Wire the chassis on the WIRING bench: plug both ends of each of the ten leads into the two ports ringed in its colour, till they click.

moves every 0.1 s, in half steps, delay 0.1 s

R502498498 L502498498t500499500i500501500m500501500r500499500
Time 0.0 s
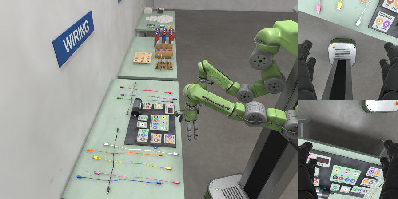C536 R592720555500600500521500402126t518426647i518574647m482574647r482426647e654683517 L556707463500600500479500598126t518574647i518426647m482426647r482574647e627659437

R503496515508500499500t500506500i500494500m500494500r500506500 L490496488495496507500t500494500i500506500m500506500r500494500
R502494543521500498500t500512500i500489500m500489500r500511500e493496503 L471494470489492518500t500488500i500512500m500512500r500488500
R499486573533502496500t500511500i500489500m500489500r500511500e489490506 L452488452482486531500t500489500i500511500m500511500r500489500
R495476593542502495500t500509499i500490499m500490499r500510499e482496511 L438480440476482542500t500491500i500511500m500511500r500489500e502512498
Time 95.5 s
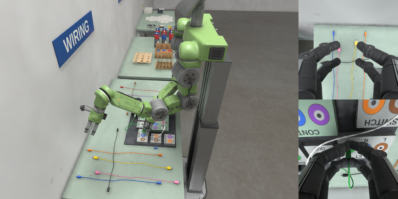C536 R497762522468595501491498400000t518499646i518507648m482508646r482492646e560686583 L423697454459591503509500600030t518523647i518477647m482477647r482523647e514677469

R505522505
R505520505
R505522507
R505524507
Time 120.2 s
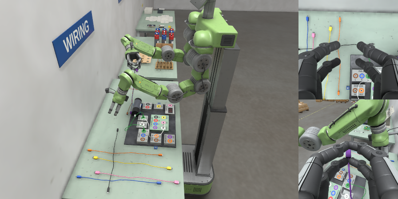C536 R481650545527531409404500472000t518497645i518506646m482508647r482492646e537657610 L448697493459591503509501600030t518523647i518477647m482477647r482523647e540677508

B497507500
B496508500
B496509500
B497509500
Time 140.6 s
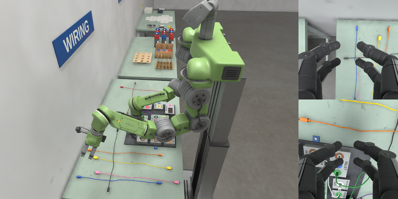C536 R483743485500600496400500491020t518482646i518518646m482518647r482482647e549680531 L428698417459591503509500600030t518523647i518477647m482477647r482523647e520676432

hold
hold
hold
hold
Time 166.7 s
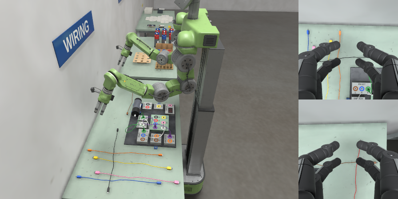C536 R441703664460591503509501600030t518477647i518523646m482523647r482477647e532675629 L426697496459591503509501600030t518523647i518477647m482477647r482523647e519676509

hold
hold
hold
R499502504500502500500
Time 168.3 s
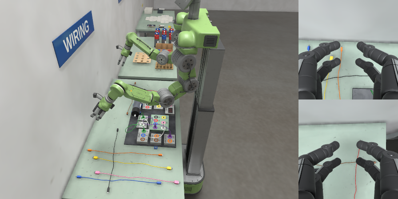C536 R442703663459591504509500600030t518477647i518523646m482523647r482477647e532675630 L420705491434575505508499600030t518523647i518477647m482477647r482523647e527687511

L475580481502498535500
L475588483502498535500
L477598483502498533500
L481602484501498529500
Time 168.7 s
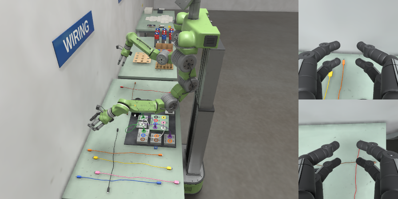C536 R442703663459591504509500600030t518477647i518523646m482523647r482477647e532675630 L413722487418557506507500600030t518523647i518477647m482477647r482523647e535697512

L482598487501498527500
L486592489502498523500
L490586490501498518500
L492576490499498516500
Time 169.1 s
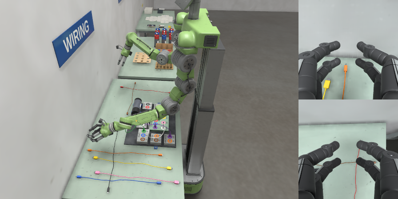C536 R442703663459591504509500600030t518477647i518523646m482523647r482477647e532675630 L409742484409542505506499600030t518523647i518477647m482477647r482523647e536703512

L493568493500500512500
L495562495500500510500
L496558497501500508500
L498548498501498506500
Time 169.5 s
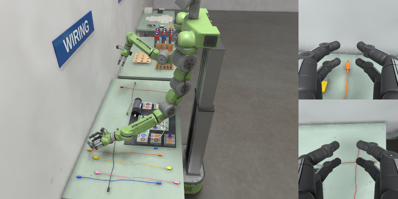C536 R442703663459591504509500600030t518477647i518523646m482523647r482477647e532675630 L407757483406533505505500600030t518523647i518477647m482477647r482523647e532707510

L500530498499498504500
L500514498
L502502500500500502500
L502498500
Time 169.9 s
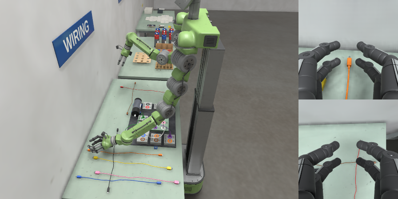C536 R442703663459591504509500600030t518477647i518523646m482523647r482477647e532675630 L406762482405531504505500600030t518523647i518477647m482477647r482523647e528707508

L502498500
hold
L498508502500504500500t500494500i500505500m500505500r500494500
L491526504500508500500
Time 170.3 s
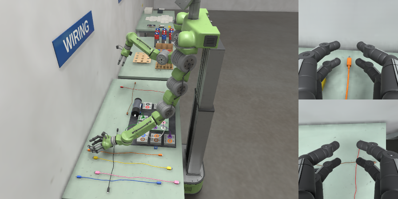C536 R442703663459591504510500600030t518477647i518523646m482523647r482477647e532675630 L406763483405531505505500600029t518523647i518477647m482477647r482523647e528707508

L489536504500508500500t500495500i500505500m500505500r500494500
L493534503t500496499i500505499m500505499r500495499
L498526500t500490496i500514495m500514495r500486495
L502518500t500499500i500501500m500501500r500499500
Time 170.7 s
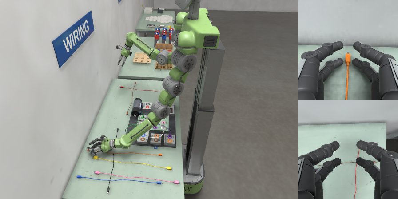C536 R441703663459591504509500600030t518477647i518523646m482523647r482477647e532675630 L404770483405530509509500600015t518515646i518484646m482484646r482515646e521705504

L504510501t500503501r500503501
hold
Lm500496502r500505502
Lr500504501
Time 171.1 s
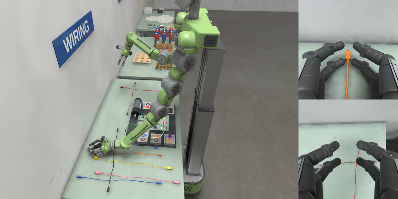C536 R442703663459591504510500600030t518477647i518523646m482523647r482477647e532675630 L404772483405530509509500600015t518516646i518485646m482486646r482514646e518703503

L502502500m500497501r500504501
Lm500497501
Lr500503501
Lr500503501
L502500502m500496501
Lt500495500i500505500m500504500r500496500
Lr500495500
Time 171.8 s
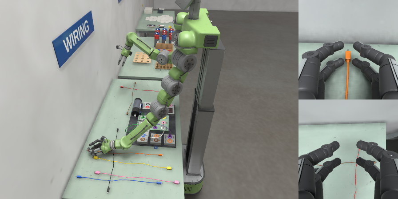C536 R442703663459591504509500600030t518477647i518523646m482523647r482477647e532675630 L404771483405530509509500600016t518516646i518484647m482484647r482516647e517703503

L504500501t500495500i500505500
Lt500495500i500505500m500506500r500494500
Lt500495500i500505500m500505500r500494500
Lt500495500i500505500m500506500r500493499
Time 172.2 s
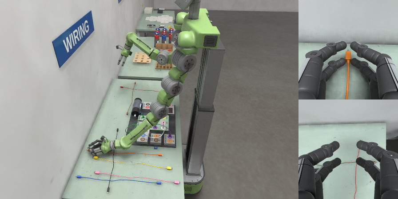C536 R442703663459591504510500600030t518477647i518523646m482523647r482477647e532675630 L404771484405530509509500600004t518510646i518490647m482488647r482513647e518703503

Lt500498499i500505498m500506497r500493497
Lt500495497i500509496m500510495r500490495
Lt500493497i500511495m500512495r500488495
Lt500492497i500511495m500513495r500487495
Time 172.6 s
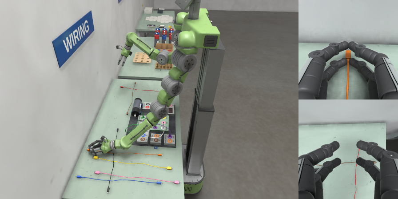C536 R442703663459591504510500600030t518477647i518523646m482523647r482477647e532675630 L404771483405530509509500600000t518507646i518494646m482491647r482509647e518703503

Lt500492497i500512495m500514494r500486494
Lt500491496i500513494m500515493r500485493
Lt500490495i500515493m500516492r500483492
L502496500i500516492m500518492r500482492
L502488500t500489495i500517492m500519491r500481491
L502476500t500488494i500518491m500520490r500480490
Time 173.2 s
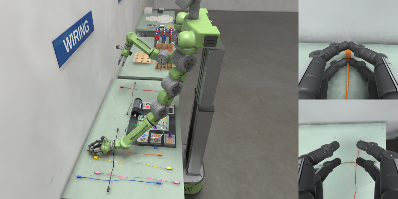C536 R442703663459591504509500600030t518477647i518523646m482523647r482477647e532675630 L404771484405531509509500600000t518505646i518494646m482492647r482508647e518703503

L502462500t500487493i500519490m500521489r500479489
L502460502498502498500t500486493i500520489m500522488r500478488
L503472505499504496500t500485492i500522488m500524487r500476487
L504484509499508496500i500523487m500525486r500475486
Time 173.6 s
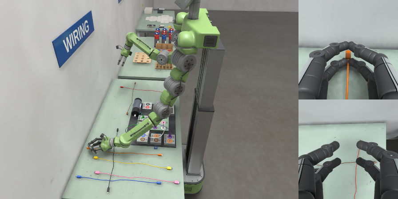C536 R442703663459591504510500600030t518477647i518523646m482523647r482477647e532675630 L404765484406532509510500600000t518505646i518495646m482492647r482508647e524706506

L506488513499512494500t500484491i500524486m500526485r500474485
L507486520498516487500t500483491i500525485m500527485r500473485
L511482528497522483500t500482490i500526484m500528484r500472484
L515474537494528477500i500527484m500529483r500471483
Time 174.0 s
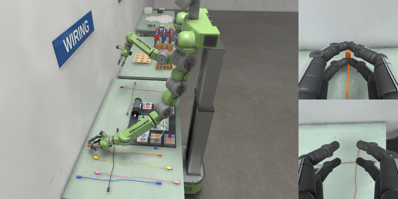C536 R442703663459591504510500600030t518477647i518523646m482523647r482477647e532675630 L405763487409538516518500598000t518505646i518495646m482492647r482508647e525706506

L524470547491536470500t500481489i500528482m500530482r500470482
L529466554488540465500t500480489i500529482m500531481r500469481
L535468555483542462500t500479488i500530481m500532480r500468480
L539470554479542461500t500479487i500531479m500533478r500467478
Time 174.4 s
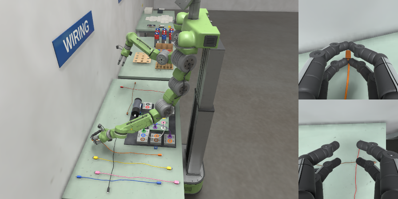C536 R442703663459591504510500600030t518477647i518523646m482523647r482477647e532675630 L410758497425556534541501591000t518505646i518495646m482492647r482508647e526704507

L545472553477542461500t500478486i500532478m500534477r500466477
L549470554474540463500t500477486i500533477m500535477r500465477
L555472553470538464500t500477485i500534476m500536475r500464475
L560476550466538463500t500476484i500535475m500537474r500463474
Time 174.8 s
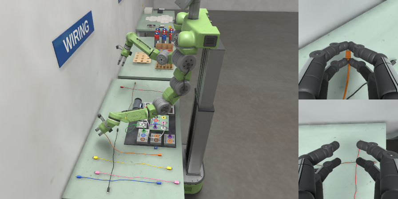C536 R442703663459591504510500600030t518477647i518523646m482523647r482477647e532675630 L420752508454580539565501576000t518504646i518495646m482492647r482508647e522700509

L566478549464536465500t500475484i500536474m500538473r500462473
L574480548461536468500t500475484i500537473m500539472r500461472
L581482547461534470500t500474483i500538472m500540471r500460471
L592482543458534472500t500474482i500538471m500540470r500459470
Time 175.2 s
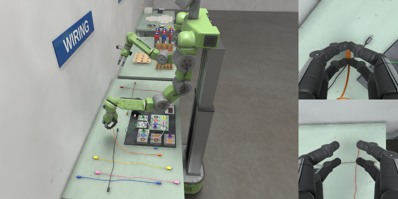C536 R442703663459591504510500600030t518477647i518523646m482523647r482477647e532675630 L435748517484596522582501557000t518504645i518495646m482492647r482508647e521697514

L607482540458534476500t500473482i500539470m500541469r500459469
L619484536459532478500t500472481i500540469m500542468r500458468
L627486528463528481500t500472480i500541467m500543466r500457466
L631488518466522486500t500471479i500542466m500544465r500456465
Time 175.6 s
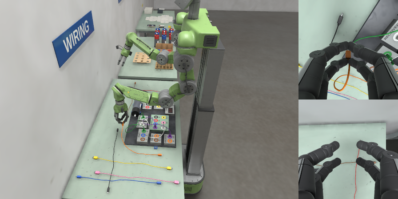C536 R442703663460591504510500600030t518477647i518523646m482523647r482477647e532675630 L457745524502600492593501536000t518504645i518495646m482492647r482508647e531696521

L633492506472516489500t500470479i500542465m500544464r500456464
L633496494481510490500t500470478i500543464m500545463r500455463e603470472
Re496502499 L632498480487504492500t500469478i500544463m500546462r500454462
L628500467495498495500t500469476i500544461m500546460r500454460
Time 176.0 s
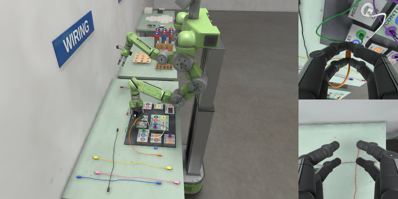C536 R442703663460591504509500600030t518477647i518523646m482523647r482477647e532674630 L484742525506595470597501525000t518504645i518495646m482492647r482508646e553693518

L625504452501494496500t500468476i500545460m500547459r500453459
L605502450505492497500t500468475i500546459m500548458r500452458e605490471
Re502496498 L570504464t500467475i500546458m500548457r500452457e569506488
L536504480502498498500t500467474i500547456m500549455r500451455
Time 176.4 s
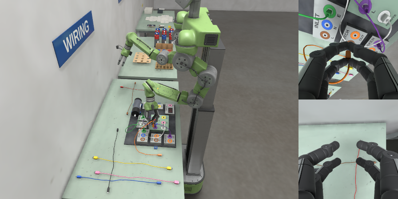C536 R442703663459591504510500600030t518477647i518523646m482523647r482477647e531676631 L509742516508595469596501528000t518503645i518495646m482492647r482508646e576688510

Lt500466473i500548455m500549454r500451454
L504502499i500548454m500550453r500450453
Lt500465472i500549453m500550452r500450452
Lt500465471i500549452m500551451r500449451
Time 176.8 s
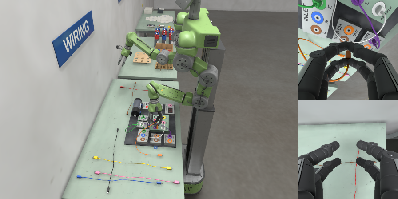C536 R442703663459591504509500600030t518477647i518523646m482523647r482477647e532674630 L514742513509595470596500529000t518503645i518495646m482492646r482508646e581689509

hold
hold
hold
L501542506
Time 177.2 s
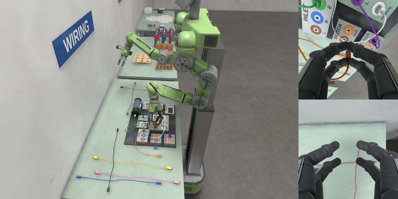C536 R442703663459591504509500600030t518477647i518523646m482523647r482477647e532674630 L514742513509595470596500529000t518503645i518495646m482492647r482508646e581689509

L499578514502500500500
L500576510
L501554504
L502536502
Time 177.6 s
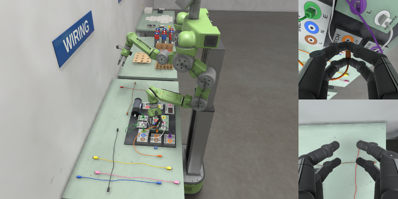C536 R442703663459591504510500600030t518477647i518523646m482523647r482477647e532674630 L513754515510595471596499529000t518503644i518495646m482492647r482508646e580693509

L502524500
L502516500
L502514498
L504510499
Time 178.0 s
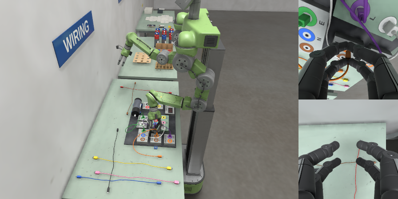C536 R442703663459591504509500600030t518477647i518523646m482523647r482477647e532674630 L513760515510595471596499529000t518503644i518495646m482492647r482508646e580695509

L504510499
hold
hold
L507508497
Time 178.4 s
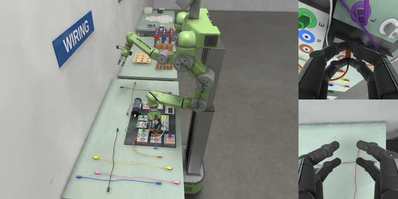C536 R442703664459591504510500600030t518477647i518523646m482523647r482477647e532674630 L513761516509595470596500529000t518503644i518495646m482492646r482508646e580695509

hold
hold
L507512497
L507516495
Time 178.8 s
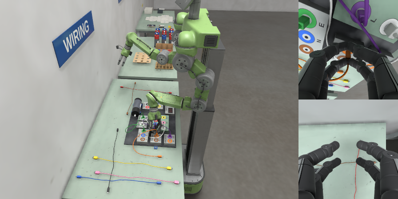C536 R442703663459591504510500600030t518477647i518523646m482523647r482477647e532674630 L513762516509595470596500529000t518503644i518495646m482492646r482508646e580695508

L507520495
L509522494
L509524494
L511524494
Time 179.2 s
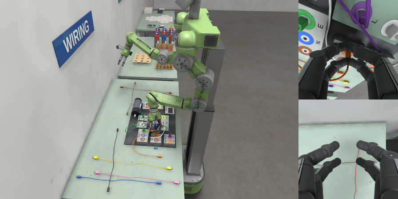C536 R442703664459591504510500600030t518477647i518523646m482523647r482477647e532675630 L513763515509595470596500529000t518503644i518495646m482492646r482508646e580695508

hold
hold
L507514495
L505508497
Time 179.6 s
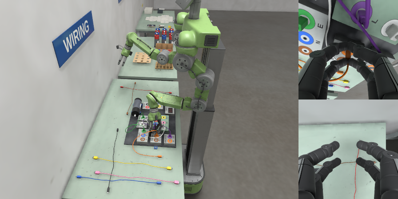C536 R442703664459591504510500600030t518477647i518523646m482523647r482477647e532675630 L513763515508595469596501529000t518503644i518495646m482492646r482508646e580695508

L505506497
hold
hold
hold
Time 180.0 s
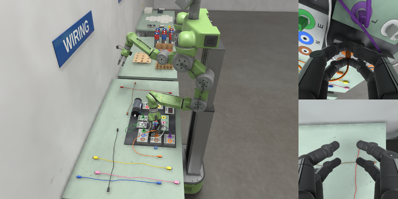C536 R442703663459591504509500600030t518477647i518523646m482523647r482477647e532675630 L513763515509595470596500529000t518503644i518495646m482492646r482508646e580695509

L504502499t500468476i500546458m500548457r500452457
L502500498t500483489i500529480m500531479r500469479
L502500498500500500500t500503499i500502497m500504496r500496496
L502498500t500511502i500491501m500493500r500507500
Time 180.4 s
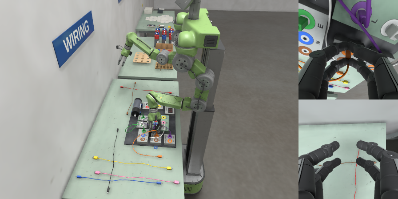C536 R442703663459591504509500600030t518477647i518523646m482523647r482477647e532675630 L513763515509595471596500529000t518504645i518495646m482492646r482508646e580695509

L502496500m500492501r500508501
L502490500m500493501r500508501
L502480498m500497501r500503501
L502470498
